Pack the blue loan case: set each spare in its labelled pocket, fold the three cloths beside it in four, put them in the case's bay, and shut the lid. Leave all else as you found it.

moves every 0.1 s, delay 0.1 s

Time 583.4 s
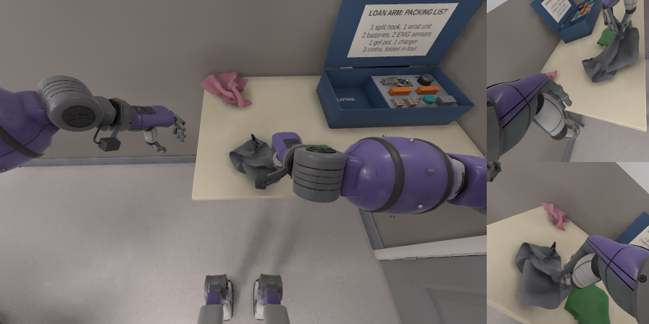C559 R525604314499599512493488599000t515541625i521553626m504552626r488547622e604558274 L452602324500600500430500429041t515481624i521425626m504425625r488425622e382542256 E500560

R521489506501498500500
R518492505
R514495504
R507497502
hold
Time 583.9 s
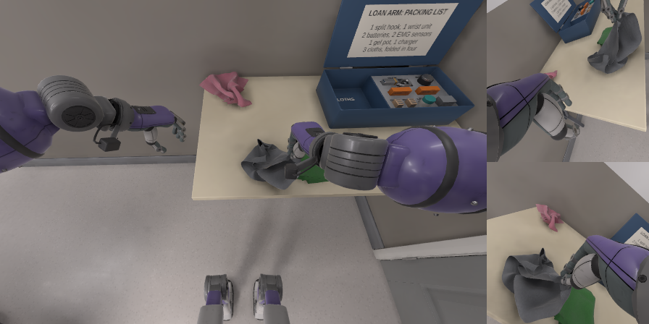C559 R535600316499599513491487599000t515541625i521553626m504552626r488547622e612552269 L452602324500600500430500429041t515481624i521425626m504425625r488425622e382542256 E500560

hold
hold
hold
R498496502501498500500
R496490504502496500500e501493503
R494484505503495501500e501489505
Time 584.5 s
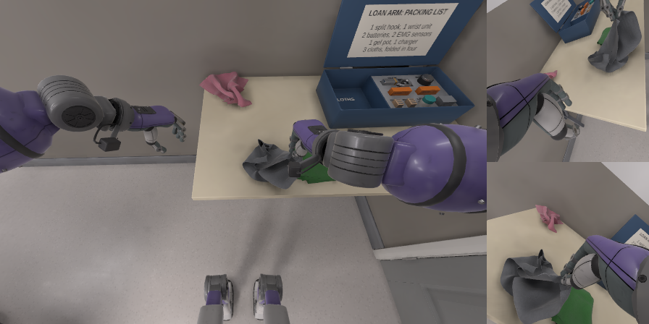C559 R534598317499599515488485598000t515541625i521553626m504552626r488547622e612551269 L452602325500600500430500429041t515481624i521425626m504425625r488425622e382542256 E500560

R492481506503494501500e501491505
R490478508503492501500e500492505
R489476509503491501500e499490506
R489476509504492501500
R489476509504492501500
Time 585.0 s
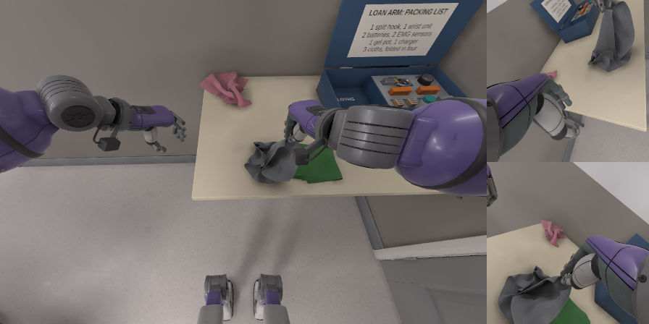C559 R529586321495598520475479595000t515541625i521553626m504552626r488547622e612546272 L452601324500600500430500429041t515481624i521425626m504425625r488425622e382541256 E500560

R489475509504492501500
R490475510504492501500
R490476510504492502500
R490476510505493503500
R490476510505494503500
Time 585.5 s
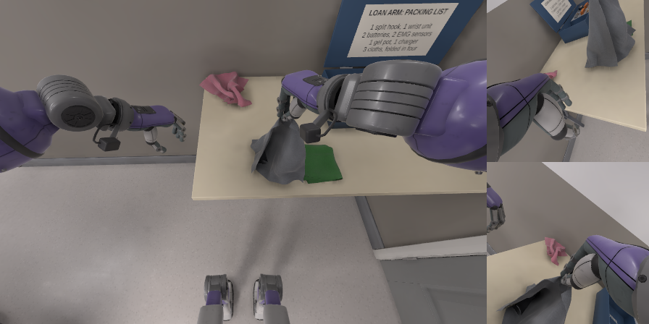C559 R523573327488596527463471588000t514541625i521552626m504552626r488547622e611541275 L452601324500600500430500429041t515481624i521425626m504425625r488425622e382541256 E500560

R489476510505494503500e498490505
R489476510505493503500
R490476511505493503500
R490478510505494503500
R490477511506494503500
